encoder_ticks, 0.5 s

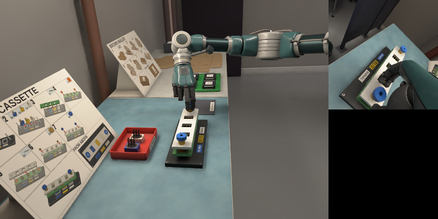R joints 76 46 -65 57 111 -95 -84, 599 -276 944, 0 0 -100, -11 99 0, 42, tips 15 18 124, 24 75 125, 6 75 125, -10 40 66, -21 39 59. Torso joints 655. Base. Camera 542 588 1325, 16 -90 -42, -99 -13 -9
2918,2573,1312,2695,3308,968,1088,42,15,18,124,24,75,125,6,75,125,-10,40,66,-21,39,59,655,0,0,2048

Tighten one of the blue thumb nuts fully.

2916,2571,1311,2691,3305,969,1086,26,15,26,124,24,67,125,6,65,125,-10,40,66,-21,39,59,655,0,0,2048
